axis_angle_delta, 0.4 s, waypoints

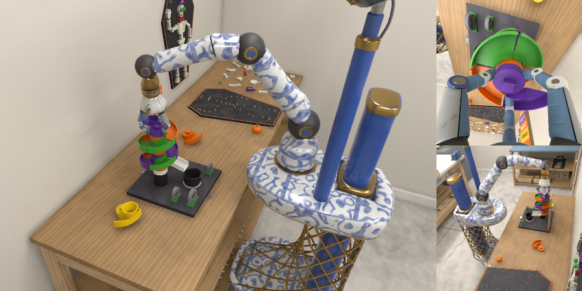R 549 172 279, -2 -12 -99, 96 -29 2, 52, tips 0 -34 146, 29 17 146, -30 18 146. Base. Camera -28 1091 999, 28 -75 -59, -93 -38 5

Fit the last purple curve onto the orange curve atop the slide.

position: -0.1 0.0 -0.1; gripper: 5.8; thumb: 0.0 -0.3 0.0; index: 0.3 0.2 0.0; middle: -0.3 0.2 0.0
base: 0.0 0.0 0.0
